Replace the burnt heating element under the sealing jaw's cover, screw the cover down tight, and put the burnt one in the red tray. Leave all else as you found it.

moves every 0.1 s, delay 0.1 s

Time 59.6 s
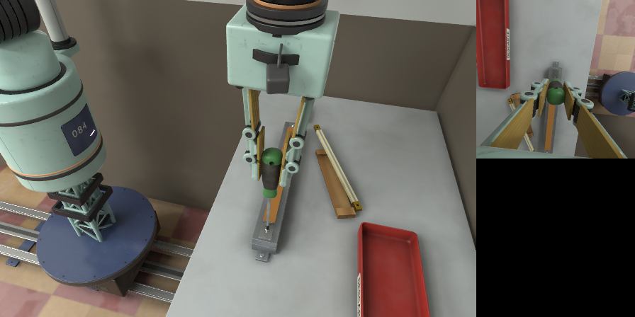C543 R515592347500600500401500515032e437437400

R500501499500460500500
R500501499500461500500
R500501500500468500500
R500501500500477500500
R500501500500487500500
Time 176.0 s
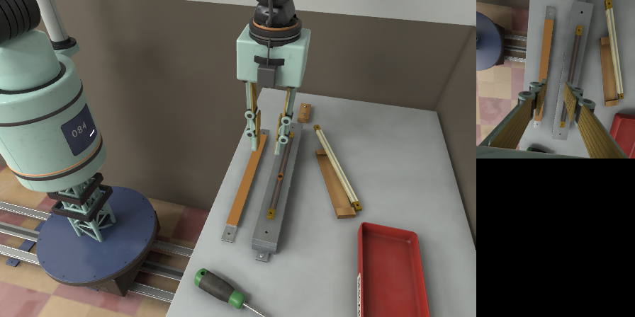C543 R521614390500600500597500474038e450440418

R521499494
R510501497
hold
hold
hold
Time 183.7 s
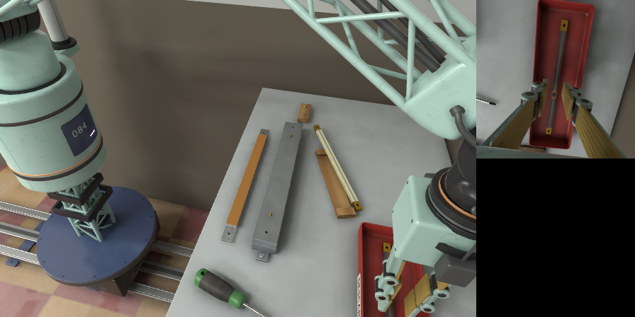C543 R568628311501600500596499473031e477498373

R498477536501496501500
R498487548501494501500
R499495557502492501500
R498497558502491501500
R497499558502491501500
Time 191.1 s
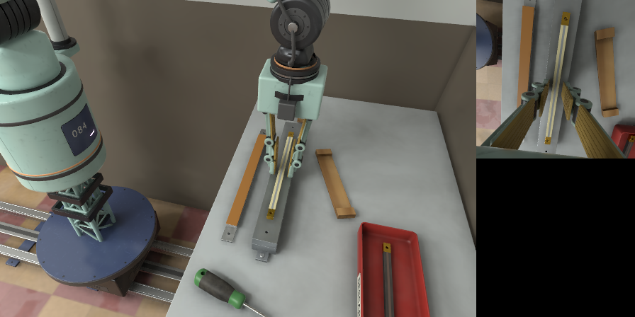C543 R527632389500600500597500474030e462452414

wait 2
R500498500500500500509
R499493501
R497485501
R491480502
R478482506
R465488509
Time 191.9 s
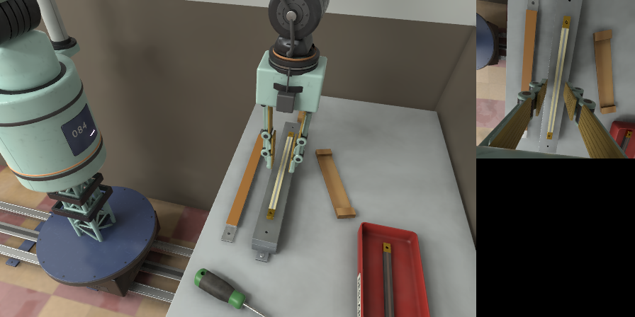C543 R526626390500600500597500474039e459448416

R461500510
R464510509
R476515506
R487512503
R496507501
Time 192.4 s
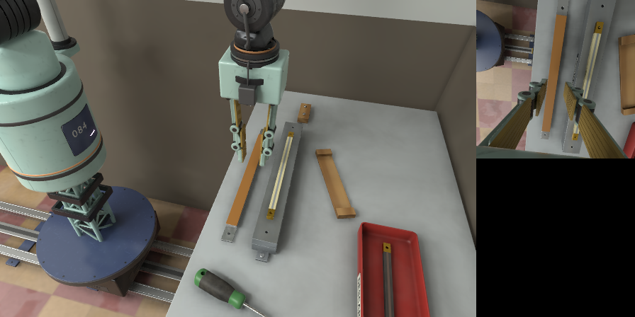C543 R508627394501600499597499474039e452442417

hold
hold
hold
R500505500
R500511500
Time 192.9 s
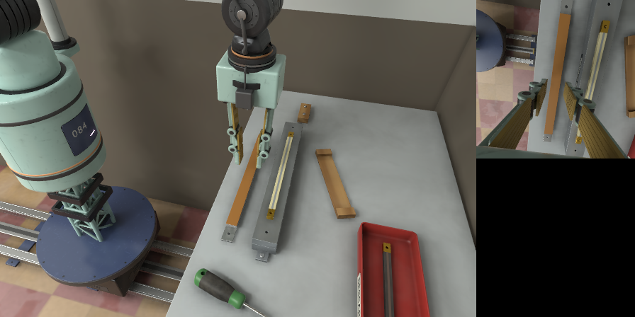C543 R508629394500600500597500474039e452442417

R500519500
R500523500
R500522500
R500517500
R500511500
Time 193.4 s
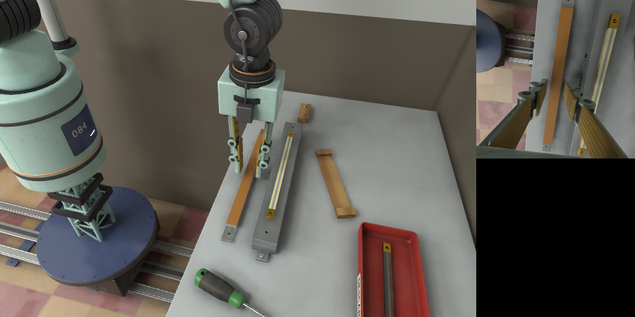C543 R508639394500600500597500474039e459449414

R500507500
hold
hold
hold
hold
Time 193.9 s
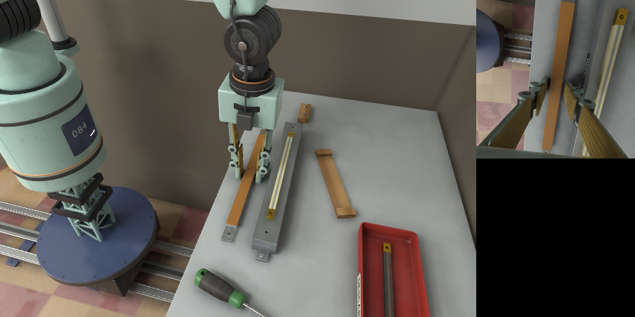C543 R508641394500600500597500474039e460450413

R500500500500500500462
hold
hold
hold
hold
hold
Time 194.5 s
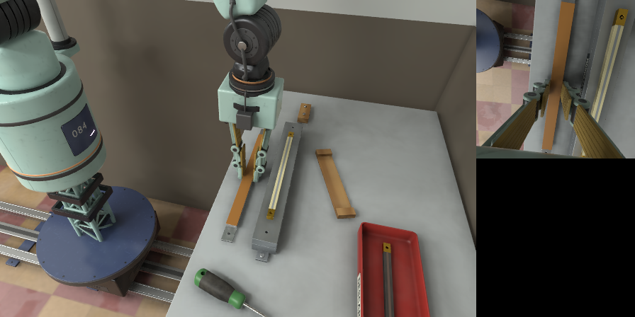C543 R508641394500600500597500474025e460450413

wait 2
R500497500
R500492500
R502483499
R506474498
R515467496
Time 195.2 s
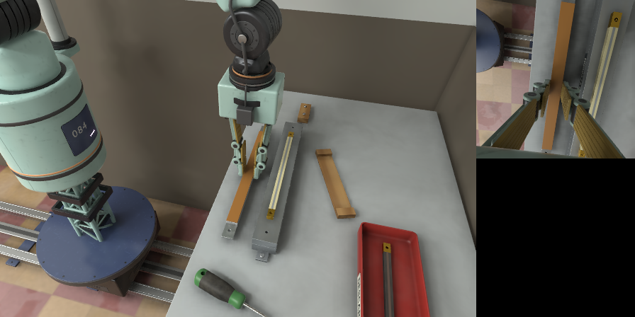C543 R508637394500600500597500474025e458448414

R526466494
R537477491
R541491489
R532503491
R519506495
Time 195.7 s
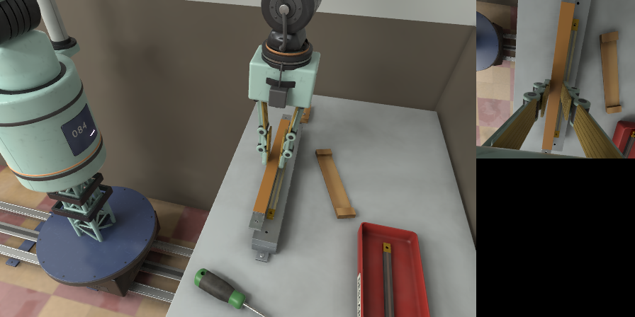C543 R525626390498600500597502474025e459448415

R507504498
R502501500
hold
hold
R500503500
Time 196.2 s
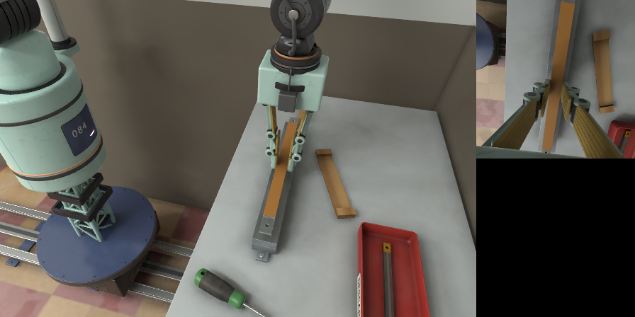C543 R527627389500600500597500474025e460449415

R500505499
R500507499
R500507500
R500507500
R500505500
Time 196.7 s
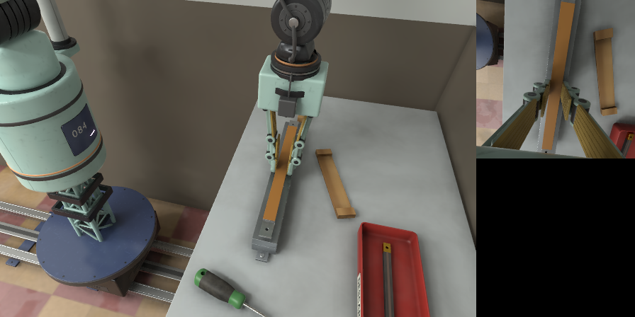C543 R527630389500600500597500474025e461451415

R500502500
hold
hold
R500501500500500500513
hold
hold
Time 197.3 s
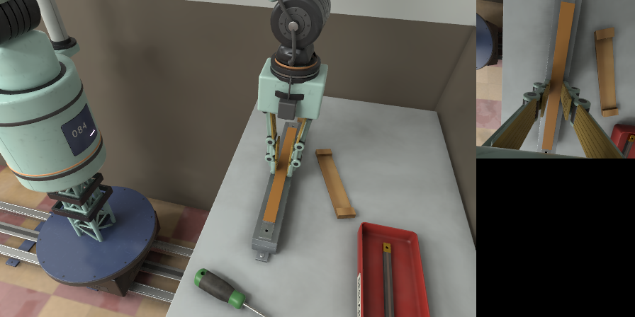C543 R527631389500600500597500474030e462451414

hold
hold
hold
R500496500
R500492501
R501485504
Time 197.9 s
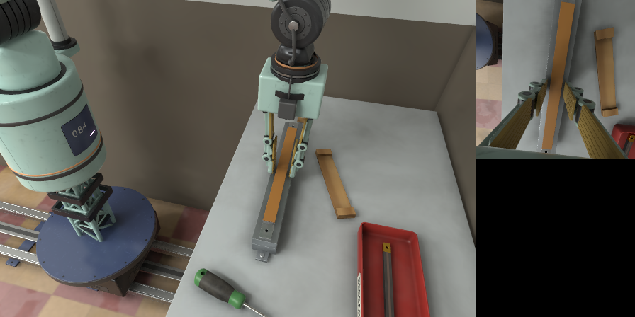C543 R527630389500600500597500474038e461451415

R503482509
R508483524
R514488539
R518494551
R520498556
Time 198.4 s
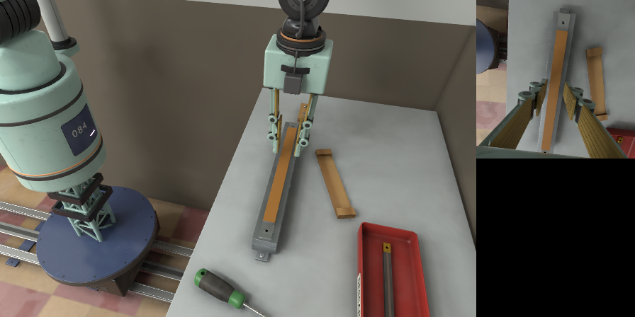C543 R531623401500600499597500474038e460447422

R520500559
R521501560
R520501560
R521500560
R521500560
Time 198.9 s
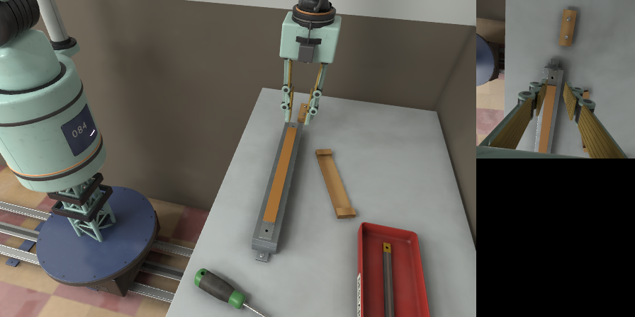C543 R541623432499600498597500474038e465448440

R521500559
R519505554
R517509548
R512519536
R508524525
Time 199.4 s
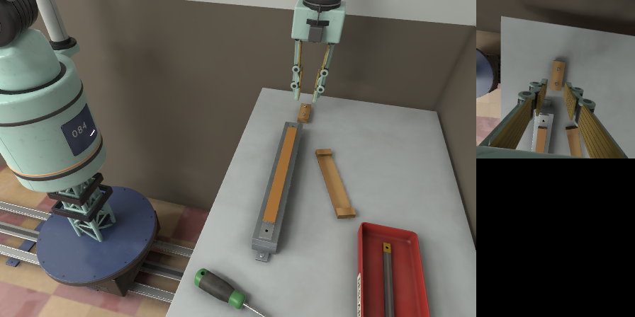C543 R551626461499600498597501474038e473454460

R505523513
R503515507
R501507503
hold
hold
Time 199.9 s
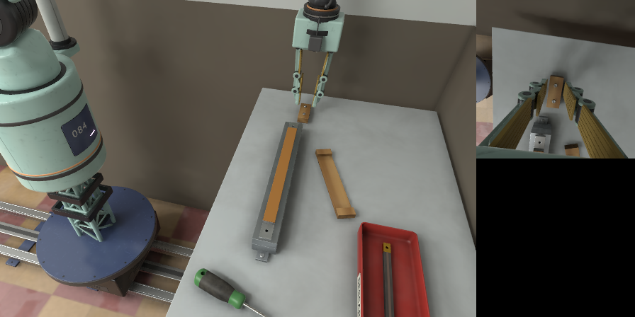C543 R552634465499600499597500474038e477459462

hold
hold
R500501500500500500480
R500503500
R500505500
R500506500
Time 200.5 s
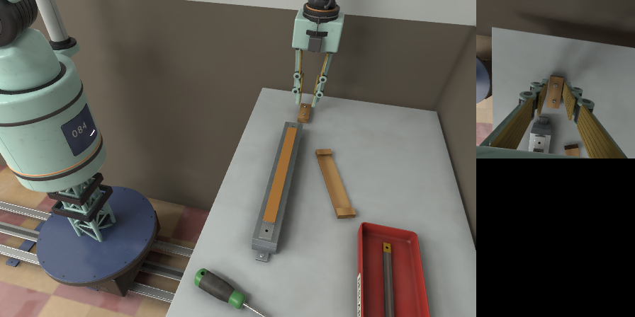C543 R552634465500600500597500474029e477459462

R500506500
R500507500
R500507500
R500506500
hold
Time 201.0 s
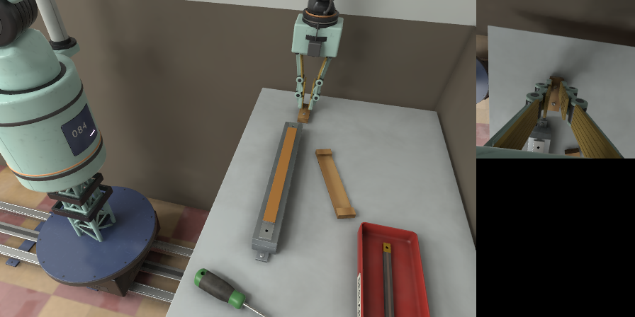C543 R552637465500600500597500474018e478461462

hold
R499503500500500500491
hold
hold
R500502500500500500495
hold
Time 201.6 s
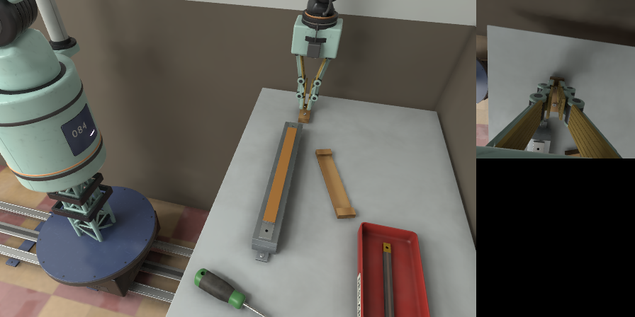C543 R552638465500600500597500474009e478461462

hold
R500502500500500500497
hold
hold
R500500500
R500498500
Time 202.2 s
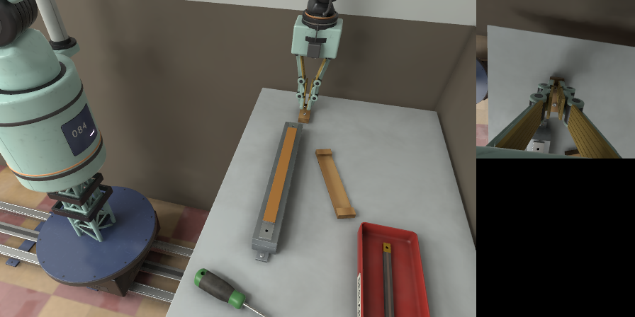C543 R552638465500600500597500474008e478461461

R500493499
R499487498
R497478494
R494472487
R489472475
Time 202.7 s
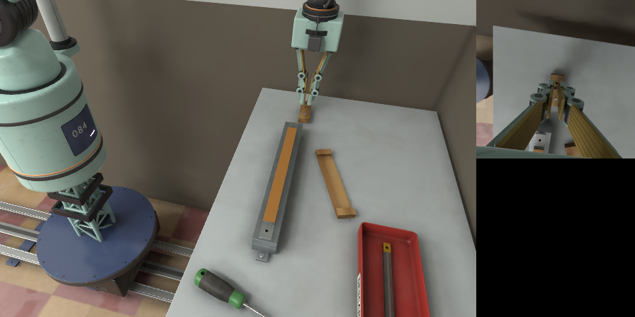C543 R551629463500600500597500474008e474455460

R485477464
R481486455
R479494450
R480502451
R482505457
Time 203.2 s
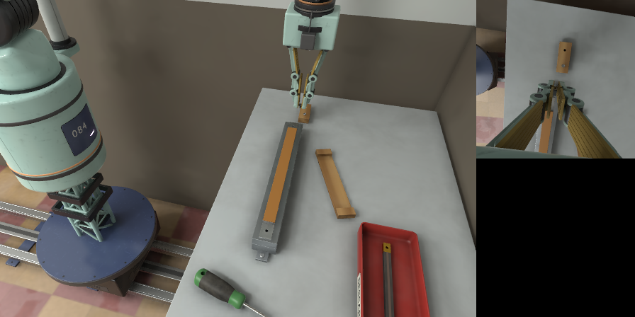C543 R543623443501600501597499474008e467448449

R487505471
R492506484
R498504494
R500502498
hold
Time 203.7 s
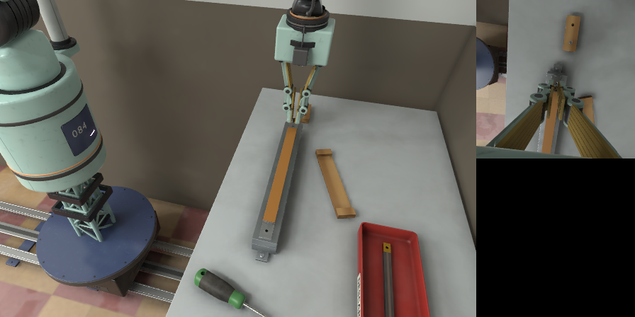C543 R538625431500600501597500474008e465448441

hold
R500503501
R501506502
R501509502
R501509501
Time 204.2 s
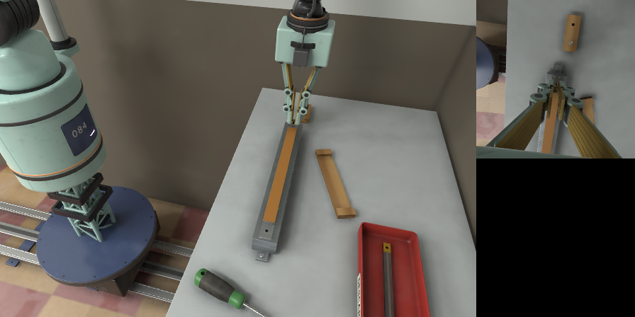C543 R539627432500600500597500474008e466449441

R500508501
R500507500
R499504500
R500502500
R500501500
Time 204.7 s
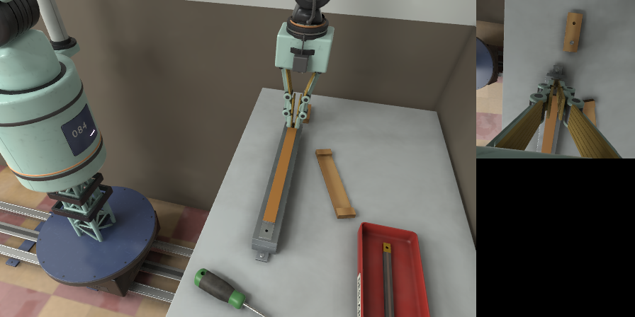C543 R539630432500600500597500474008e468451441

hold
hold
R500501500500500500510
hold
hold
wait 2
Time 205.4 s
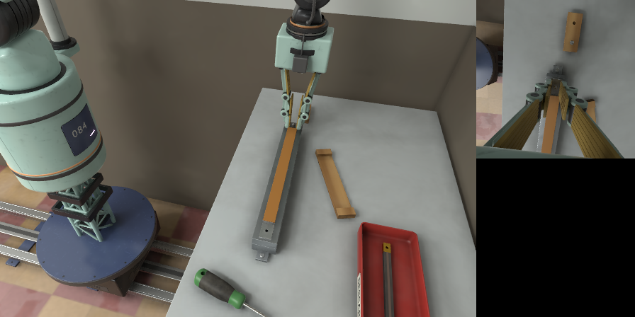C543 R539630432500600500597500474018e468451441

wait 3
R500497500
R500493501
R502487503
R504483508
R510485521
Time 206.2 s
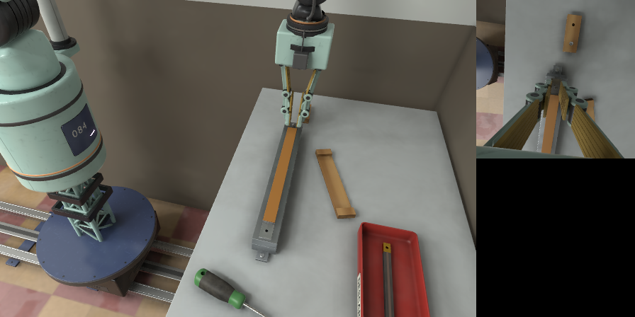C543 R539627433500600500597500474018e466449442

R517490534
R520501541
R520509539
R515519531
R511524522
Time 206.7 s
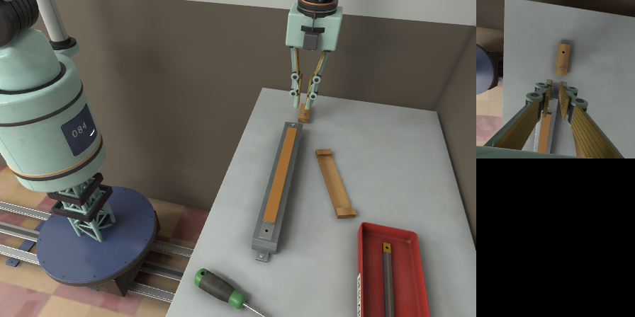C543 R546625448500600499597500474018e469451452

R505522512
R503515507
R502507503
hold
hold
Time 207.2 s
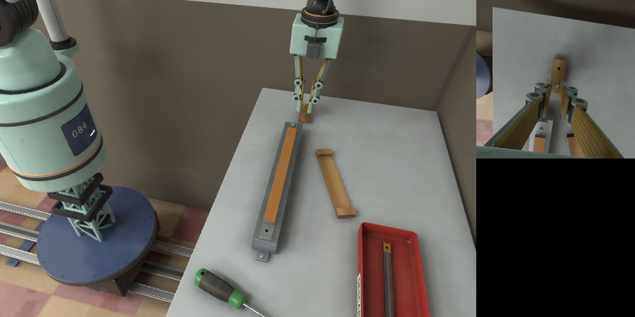C543 R550633456500600500597500474018e475457456

hold
R500503500
R501506499
R502509499
R502510499
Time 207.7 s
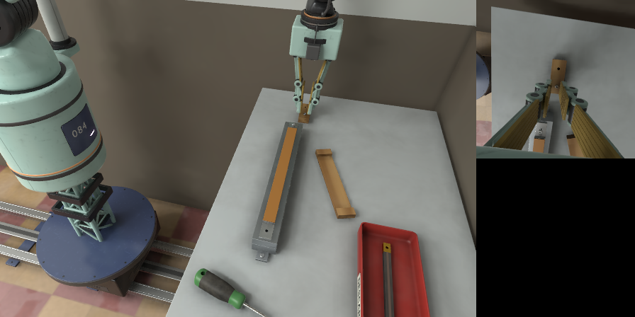C543 R550635455500600500597500474018e476458455

R501508500
R501505500
hold
hold
R500503500500500500491
hold
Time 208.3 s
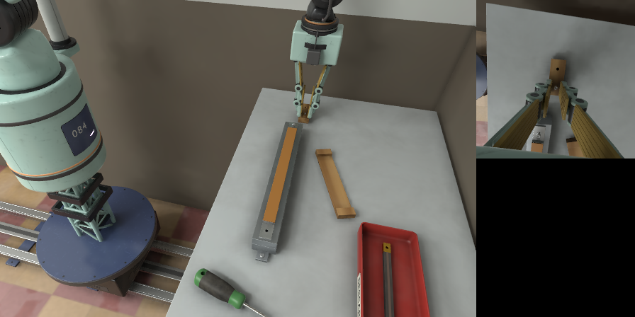C543 R550637455500600500597500474018e478460455

hold
R500502500500500500496
hold
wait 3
R500500500
R500497500
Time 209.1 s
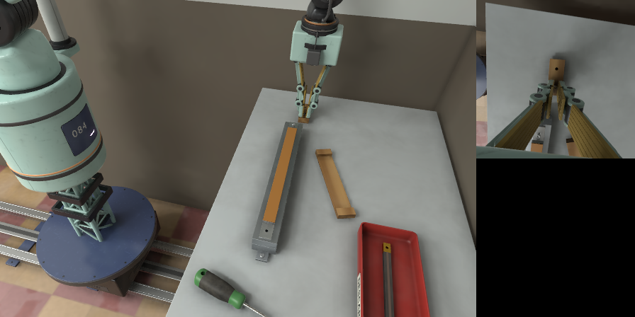C543 R550638455500600500597500474008e478460455

R500492500
R500486498
R498477492
R495471484
R490472471
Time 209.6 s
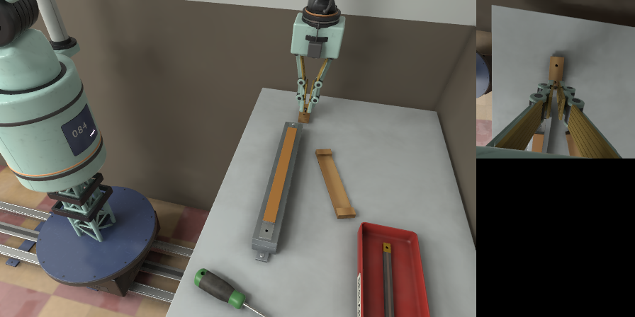C543 R550630453500600500597500474008e475457455

R487478460
R483489449
R481496445
R481501443
R480500442
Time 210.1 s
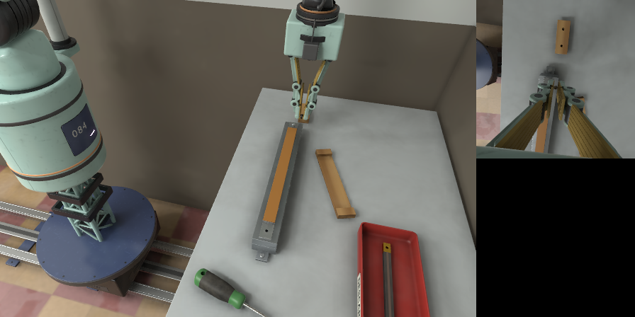C543 R543623430500600501597500474008e466449442

R481500442
R482500442
R481500442
R480500442
R481501442
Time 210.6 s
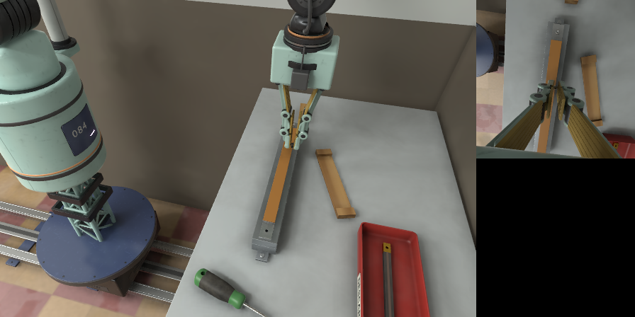C543 R533623400500600502597500474008e461448423

R481501443
R481500442
R481500442
R482500442
R481501443
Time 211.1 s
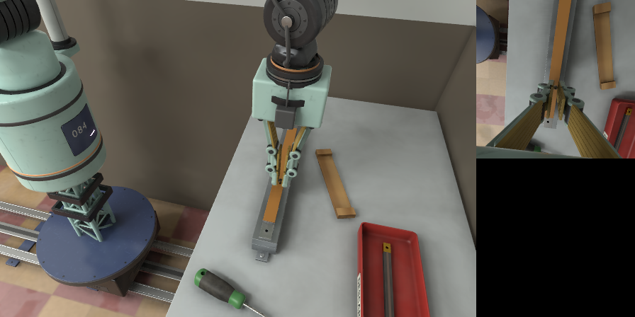C543 R522623366500600502597500474008e454449402

R482502447
R485504453
R490506468
R494506482
R498504493
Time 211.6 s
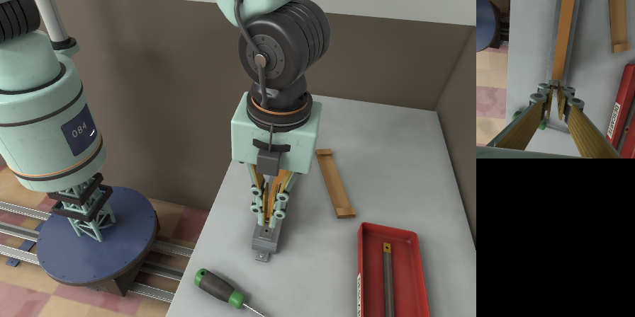C543 R516624347500600502597500474008e450452391

hold
hold
hold
R501503500499500500500
R501506501
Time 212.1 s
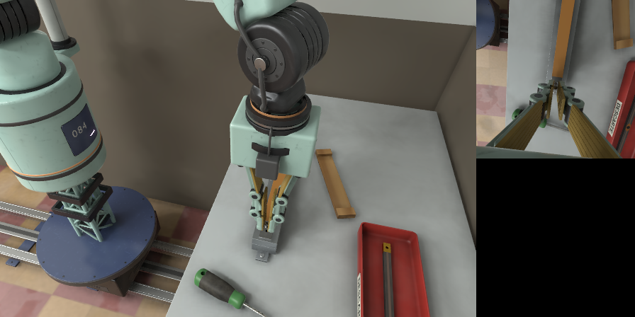C543 R516625346500600500597500474008e451453390

R501509502
R500509502
R500508501
R500507500
R500504500
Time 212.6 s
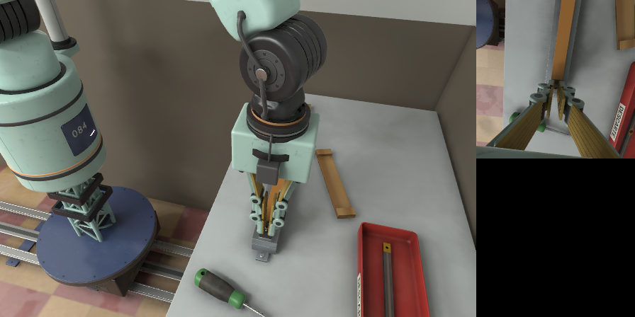C543 R516630346500600500597500474009e453455389

R500503500
hold
hold
R500501500500500500510
hold
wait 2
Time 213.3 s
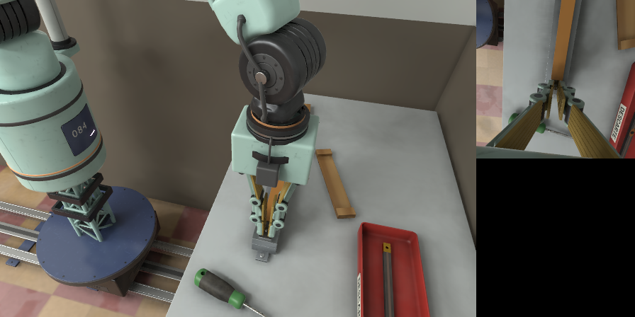C543 R516630346500600500597500474014e453455389

hold
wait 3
R500494500500500500532
R499488500500500499500
R498480499501504496500
R497479497502508492500
